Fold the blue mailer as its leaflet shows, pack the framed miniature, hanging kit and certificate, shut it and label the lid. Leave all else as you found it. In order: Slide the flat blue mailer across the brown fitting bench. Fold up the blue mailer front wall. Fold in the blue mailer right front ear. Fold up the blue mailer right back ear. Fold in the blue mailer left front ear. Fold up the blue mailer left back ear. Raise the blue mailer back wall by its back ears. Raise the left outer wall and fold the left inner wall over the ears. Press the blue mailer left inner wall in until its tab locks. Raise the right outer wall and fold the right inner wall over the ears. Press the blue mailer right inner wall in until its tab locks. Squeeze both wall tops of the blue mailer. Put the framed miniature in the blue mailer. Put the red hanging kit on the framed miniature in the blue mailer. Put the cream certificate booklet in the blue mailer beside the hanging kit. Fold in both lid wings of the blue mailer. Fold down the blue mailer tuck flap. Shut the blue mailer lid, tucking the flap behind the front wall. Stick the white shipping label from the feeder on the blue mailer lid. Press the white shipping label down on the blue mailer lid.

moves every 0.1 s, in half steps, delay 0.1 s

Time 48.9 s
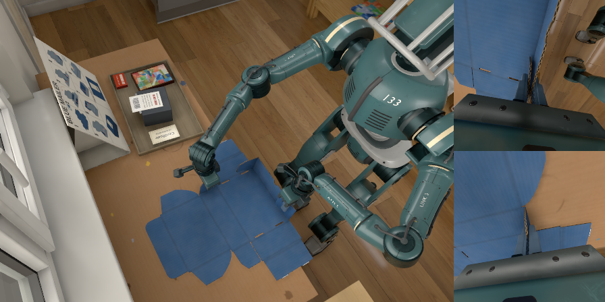C558 R499778389509599505451500587002e535712448 L566780370485598491585518549009e618709315

L497476496496500507500
L498466499497500505505
L502448501
L504438497500496500540
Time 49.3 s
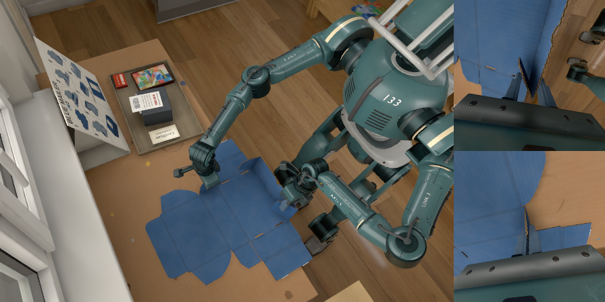C558 R499778389509599505451500587002e535712448 L566775369481598489585522549032e618707315

L487446477505470498540
L466466454511442497540e506482494
L456490439515428497500e507494495
L452508437516426495500
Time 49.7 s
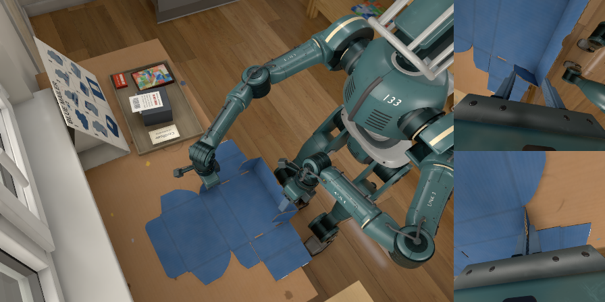C558 R499778389509599505451500587002e535712448 L563764365484598489573520565058e619702313

L453518436516426495500
L453520436514426496500
L455522437514426496500
L453522436515426497500
